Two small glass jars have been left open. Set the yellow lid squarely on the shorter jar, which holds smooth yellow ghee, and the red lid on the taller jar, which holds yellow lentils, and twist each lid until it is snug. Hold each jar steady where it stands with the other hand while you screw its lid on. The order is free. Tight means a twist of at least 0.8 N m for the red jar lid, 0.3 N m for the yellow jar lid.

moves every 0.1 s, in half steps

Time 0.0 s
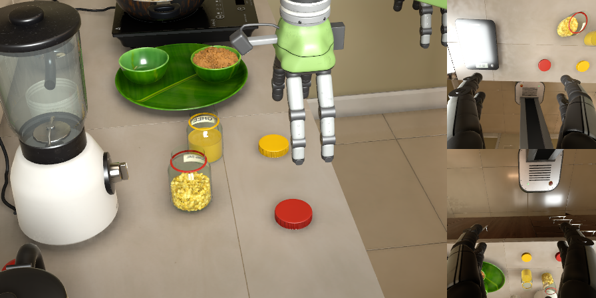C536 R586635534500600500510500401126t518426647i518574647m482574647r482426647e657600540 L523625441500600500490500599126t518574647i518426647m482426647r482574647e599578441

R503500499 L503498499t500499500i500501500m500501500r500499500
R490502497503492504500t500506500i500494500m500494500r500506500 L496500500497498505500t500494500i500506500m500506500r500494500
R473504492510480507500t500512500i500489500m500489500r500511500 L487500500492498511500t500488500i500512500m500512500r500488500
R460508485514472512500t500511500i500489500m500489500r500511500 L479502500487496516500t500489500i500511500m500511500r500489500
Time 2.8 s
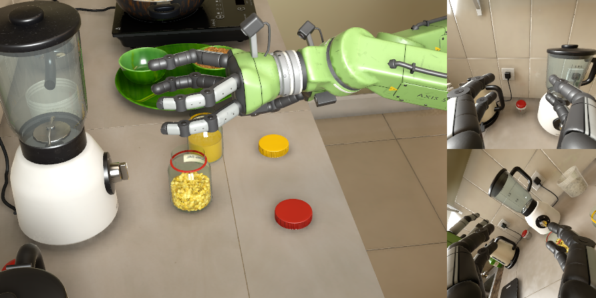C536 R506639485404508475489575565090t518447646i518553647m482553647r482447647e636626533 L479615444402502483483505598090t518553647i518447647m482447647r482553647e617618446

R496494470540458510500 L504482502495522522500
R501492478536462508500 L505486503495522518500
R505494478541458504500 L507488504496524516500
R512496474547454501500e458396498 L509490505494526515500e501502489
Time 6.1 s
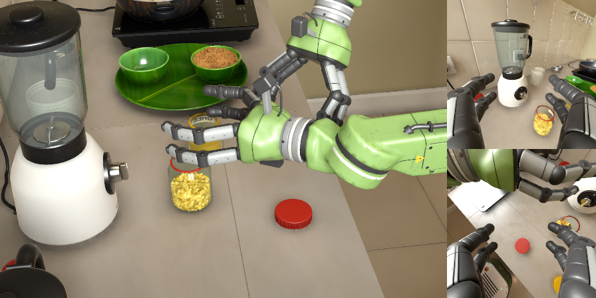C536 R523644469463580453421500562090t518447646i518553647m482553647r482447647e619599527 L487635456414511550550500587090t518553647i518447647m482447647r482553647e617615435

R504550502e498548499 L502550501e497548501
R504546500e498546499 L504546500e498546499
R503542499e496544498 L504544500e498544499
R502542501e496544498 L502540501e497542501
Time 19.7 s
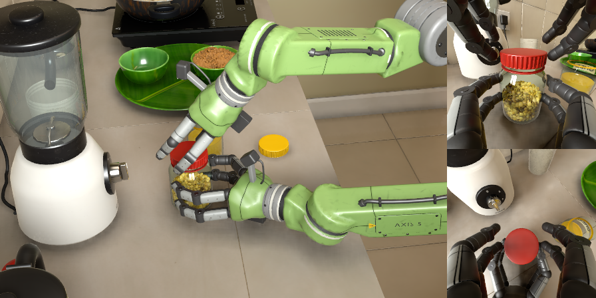C536 R479665485445580523538500592069t518457647i518542647m482543647r482457647e583625506 L483684484414510549549500587065t518542646i518461646m482461646r482541647e612659446

R500498500500436500500
R501500503500414500500
R502498501499402502500
R503500499499396502500
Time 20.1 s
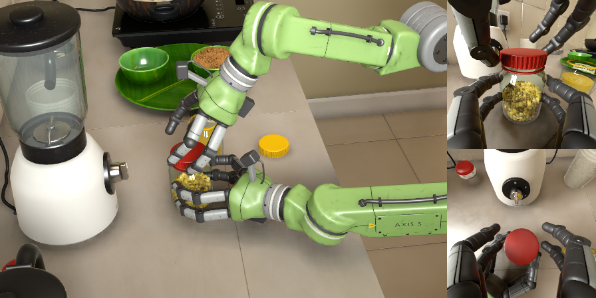C536 R479665484441580489481500598069t518457647i518543647m482543647r482457647e587634516 L483684484414510549549500587065t518542646i518461646m482461646r482541647e612659446

R501498498498392499500
R501498498498392499500
R503496499497398501500
R504496500497420501500
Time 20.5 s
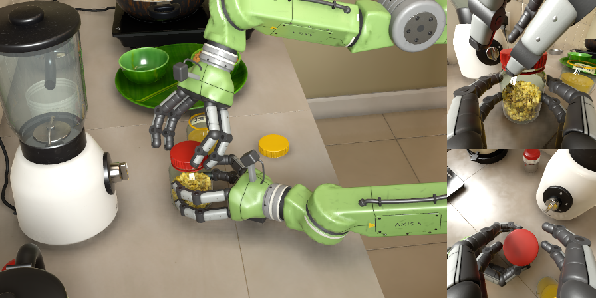C536 R480666482465580452418499557069t518457647i518543647m482543647r482457647e577627526 L483684484414510549549500587065t518542646i518461646m482461646r482541647e612659446

R504494500498442499500
R507496499498454499500 L503498499
R508496502500466500500
R508496502500484500500
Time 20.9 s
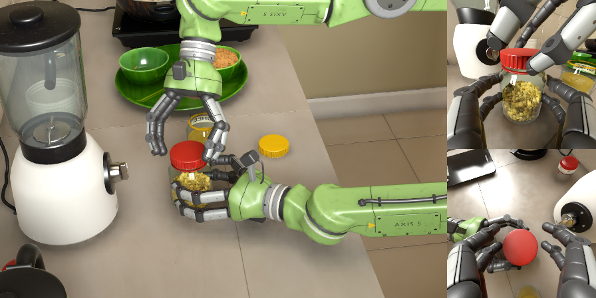C536 R480665482485580442403500525069t518457647i518543647m482543647r482457647e567613528 L482684484414510549549499587065t518542646i518461646m482461646r482541647e612659446

hold
hold
hold
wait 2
R508498498
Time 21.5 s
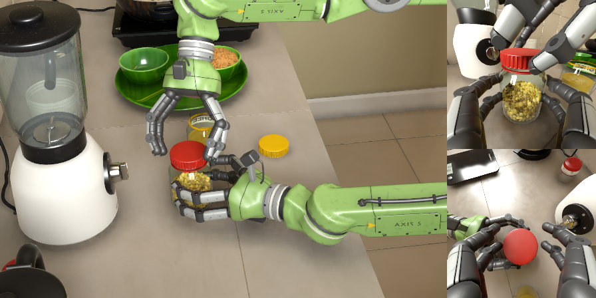C536 R480665482486580442403500523069t518457647i518543647m482543647r482457647e566612529 L483684484414510549549499587065t518542646i518461646m482461646r482541647e612659446

hold
hold
hold
R507498499t500503500i500497500m500498500r500503500e500510500 Le496498500
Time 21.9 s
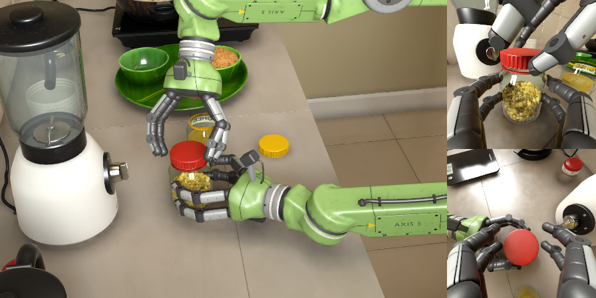C536 R481665482486580442403500523069t518457647i518543647m482543647r482457647e567612528 L483684484414510549549500587065t518542646i518461646m482461646r482541647e612659446

R507498499500502500500t500508500i500492500m500492500r500508500e502516501
Rt500512500i500488500m500488500r500512500
R504498500500502500500t500512500i500488500m500488500r500512500
R504498500500502500500t500502499i500497499m500496499r500504499
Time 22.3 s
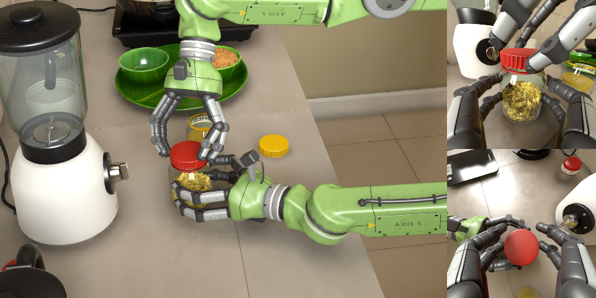C536 R481665482485580442403500525045t518470647i518531647m482536647r482463647e567614528 L483684484414510549549499587065t518542646i518461646m482461646r482541647e612658446

R504498500500504500500t500507497i500487496m500483496r500518496
Rt500517494i500474491m500468490r500533490
R504498500499502502500t500525491i500464485m500457483r500544483
Rt500518493i500475489
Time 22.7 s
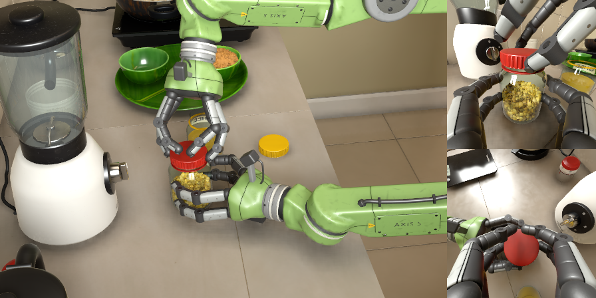C536 R481665482484580442404500526000t518490639i518502636m482535646r482464646e568616528 L482684484414510549549499587065t518542646i518461646m482461646r482541647e612658446

R506498501500502500500t500503499i500495499m500463487r500538487
Rt500483507i500526511m500491500r500510500
Rm500489500r500512500
Rm500487500r500514500
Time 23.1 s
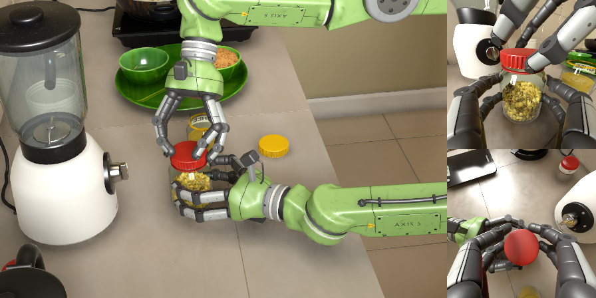C536 R481665482484580442404500527032t518475646i518523646m482536648r482463647e568616528 L482684484414510549549500587065t518542646i518461646m482461646r482541647e612658446

R504498500500502500500m500484499r500516499
Rm500483498r500518498
R505500498500504500500m500481497r500520497
R505500498500514500500m500480496r500522496e513532498 Le497498501
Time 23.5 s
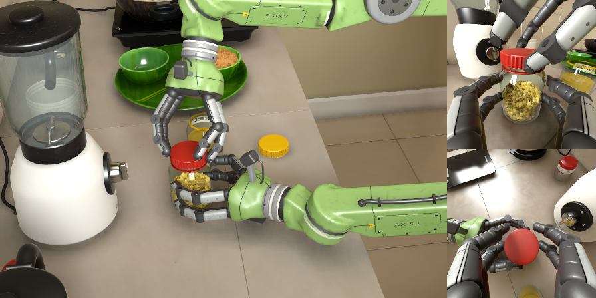C536 R481665482482580442405500530038t518473646i518527647m482536648r482464648e568617528 L482684484414510549549499587065t518542646i518461646m482461646r482541647e612658446

R503502499500528500500m500478495r500523495 Li500539488m500540488r500457486
R503502499500544500500m500476495r500524495
R503500499500558500500m500475494r500526494
R502500501500566500500m500473493r500527493
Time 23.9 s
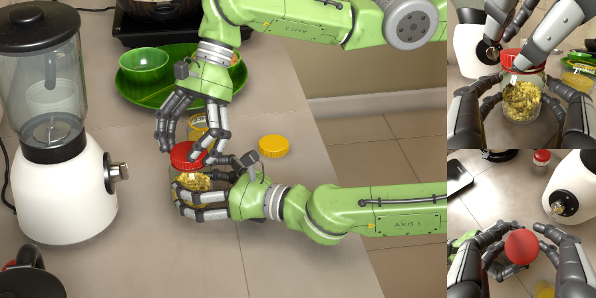C536 R480665482464580452420500561038t518473646i518527647m482536648r482464648e576629526 L483684484414510549550500587065t518542646i518461646m482461646r482541647e612658446

R502500501499570502500m500472492r500529492
R502500501499570502500m500470492r500530492
R502500501500566500500m500469491r500531491
R502500501500554500500m500467490r500532490
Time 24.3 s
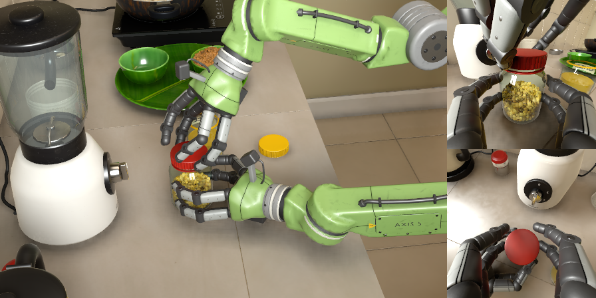C536 R479665483447580472453500588038t518473646i518527647m482536648r482465648e585636521 L483684484414510549550500587065t518542646i518461646m482461646r482541647e612658446

R502500501500544500500m500466489r500534489
R502500501500538500500m500464488r500535489
R502500501502536501500m500463487r500536488
R502500501500538500500m500461486r500537487
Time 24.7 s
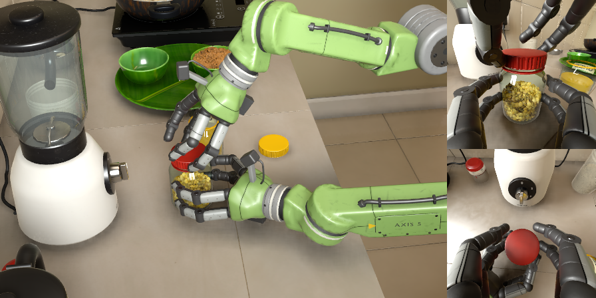C536 R479665484440580490483500599038t518473646i518527647m482536648r482465647e586636517 L483684484414510550550500587065t518542646i518461646m482460646r482541646e612658446

R504500502500536500500m500460485r500538487
R504500502500528500500m500459484r500539486
R504500502500522500500m500457484r500540486
R504498502500518500500r500541485
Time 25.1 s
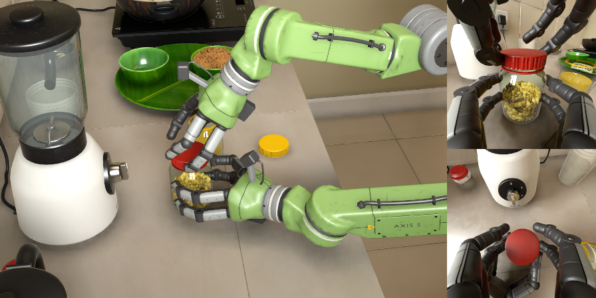C536 R479665484440580499498500600038t518473646i518527647m482537648r482466647e586634513 L483684484415510551551500586065t518542646i518461646m482460646r482541646e611658445

R504498502500516500500m500455483r500542484
R502498501500500500500r500543483 L502498501500500500500
Rm500454482
L502498501
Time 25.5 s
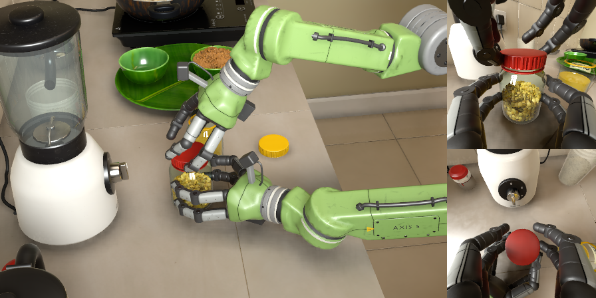C536 R479665484440580499499500600038t518473646i518527647m482537648r482466647e586634513 L483684484416510553553500585065t518542646i518460646m482460646r482541646e611658445

hold
hold
R502498501500514500500
R504498502500524500500
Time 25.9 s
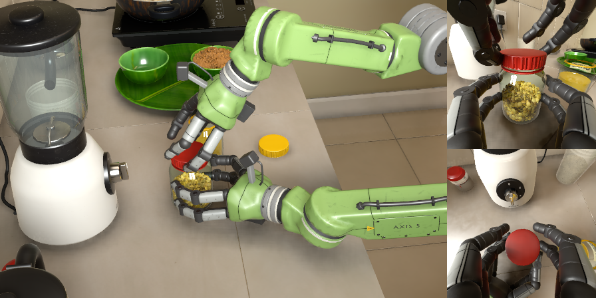C536 R479665484440580503504499600038t518473646i518527647m482537648r482466647e586633513 L483684484416510553553500585065t518542646i518460647m482460647r482540646e611658445

R504498502499528502500
R503498499499528502500
R504498500500520500500
R504498502 Lt500476495i500542487m500542486r500459487
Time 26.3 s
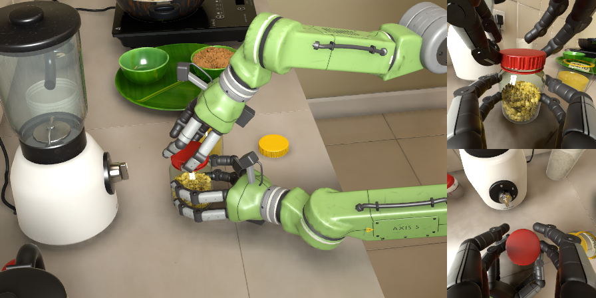C536 R479665484440580510515499599038t518473646i518527647m482538649r482467646e585631510 L483684484416510554554500584065t518541646i518460647m482459647r482540646e610658445

Rm500453482r500542484
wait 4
R500498504
hold
hold
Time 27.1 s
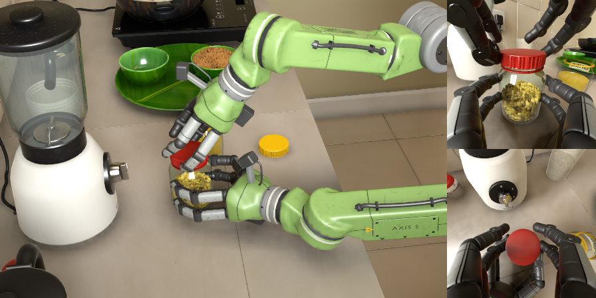C536 R479665485440580510515499599038t518473646i518527647m482538649r482467646e585631510 L483683484416510554554500584065t518541646i518460647m482459647r482540646e610658445

R503500504
hold
Rt500488501i500511500m500478496r500520496
Rt500481501i500514501m500514500r500484501
Ri500514500m500517499
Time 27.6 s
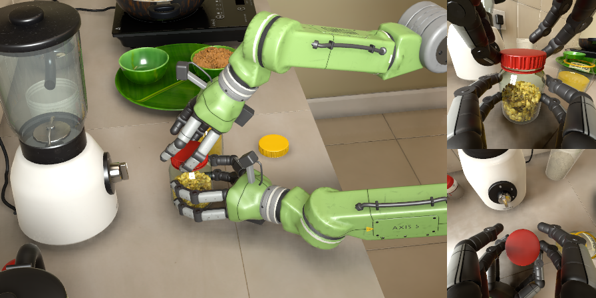C536 R479665485440580510516499599062t518459647i518537647m482541649r482461647e585631510 L483684484416511553553500585065t518541646i518460647m482460647r482540646e610658445

Ri500511500m500517499r500483500
R503498499m500505499r500489499
Rm500496499r500499499
Rm500494499r500504499
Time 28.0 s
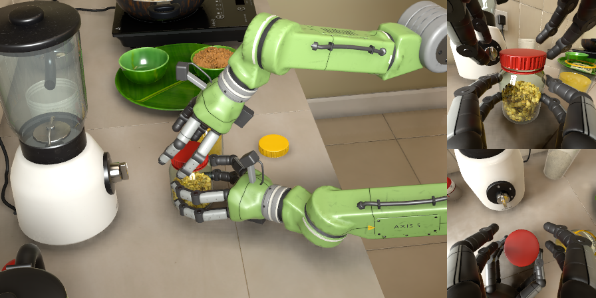C536 R479665485441580512518499598075t518454647i518545647m482550648r482449647e585631510 L483684484415510551552499586065t518541646i518460647m482460647r482540646e611658445

Rm500495499r500505500
hold
Rr500502500
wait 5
R503498499
hold
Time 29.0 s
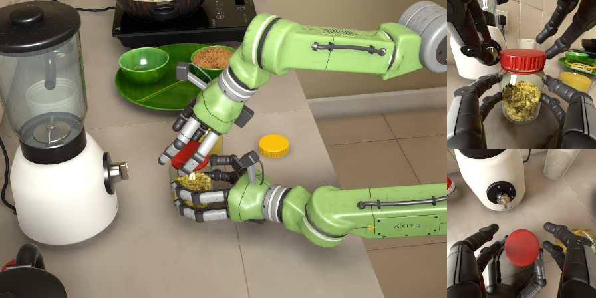C536 R479665485441580512519499598075t518454647i518546647m482546647r482454646e585631510 L483684484415510551551499586065t518541646i518460647m482460647r482540646e611658445

hold
R502498501
R504496502498500499500t500496500i500504500m500503500r500496500 Lt500481498i500532492m500532492r500468493
R513482500497496496500i500505500m500504500 Lt500494500i500511499m500511499r500489499
R525470500498490492500r500496500 L503498499499502502500t500501500i500499500m500499500r500501500
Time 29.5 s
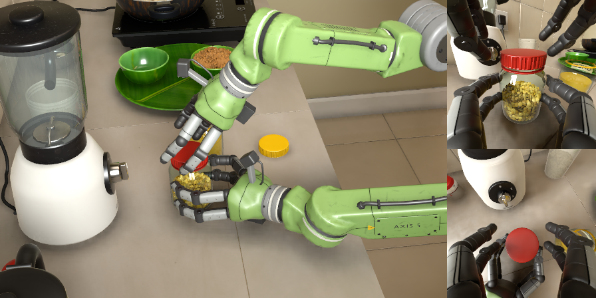C536 R480664485442580510517500598081t518451647i518548647m482548647r482452647e585630510 L483684484415510551551499586066t518542646i518460647m482460647r482541646e611658445

R534466509497482489500
R541470525499478486500 L502498501498502499500t500501500i500498500m500498500r500501500
R549480540500474484500 L502498501498502499500t500501500i500498500m500498500r500501500
R553490549501472482500 L502498501500502500500t500505500i500494500m500494500r500505500
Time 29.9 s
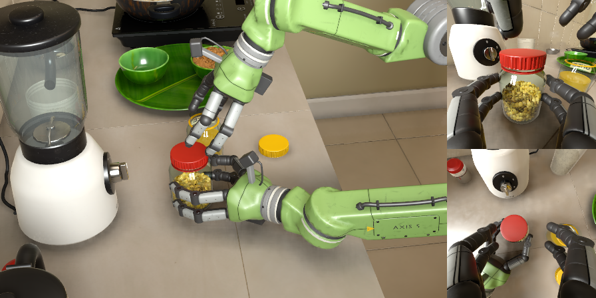C536 R488658489448585501502500600084t518450647i518550647m482550647r482450647e589630515 L483684484416511553553500585071t518544646i518457647m482457647r482544646e611658445

R557506554501468482500 L502498501500502500500t500510500i500489500m500490500r500511500
R561518556502466483500 L504496500500504500500t500508500i500491500r500509500
R563532557502464483500 L515494492t500504500r500505500
R561540556504464484500 L526490485
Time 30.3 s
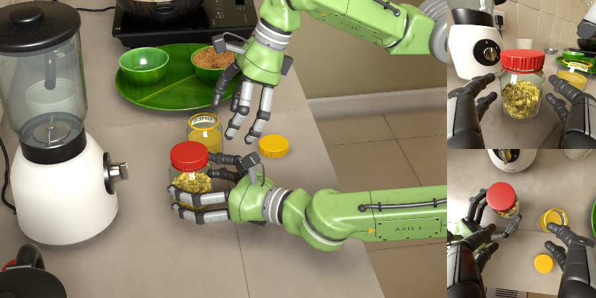C536 R502663501460591489474500597084t518450647i518550647m482550647r482450647e595635525 L485683483417511554555500584089t518553646i518448647m482448647r482553646e611658444

R558548556505464482500 L536484479500504500500
R552554555507464483500 L539478478
R543558551506466485500 L541474483500506500500
R535560544507468488500e510528524 L541472491499508502500
